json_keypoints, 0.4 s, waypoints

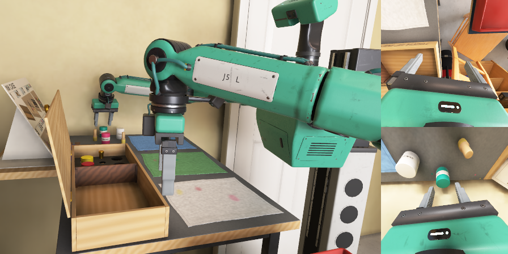R 766 -497 66, 15 -35 -93, 92 40 0, 53. L 526 398 150, 0 0 -100, 0 100 0, 110. Base. Camera 566 925 351, -15 -97 -20, -99 14 6
{"right": {"points": [748.4, -455.1, 177.4, 732.8, -511.5, 66.4, 800.2, -482.2, 66.3]}, "left": {"points": [526.3, 398.6, 270.3, 526.0, 463.5, 150.2, 526.0, 333.5, 150.3]}, "base": [0.0, 0.0, 0.000]}

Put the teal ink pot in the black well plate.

{"right": {"points": [747.8, -454.0, 152.7, 732.7, -510.4, 41.6, 799.6, -480.1, 41.4]}, "left": {"points": [526.1, 399.1, 269.8, 525.9, 464.0, 149.7, 526.0, 334.0, 149.8]}}
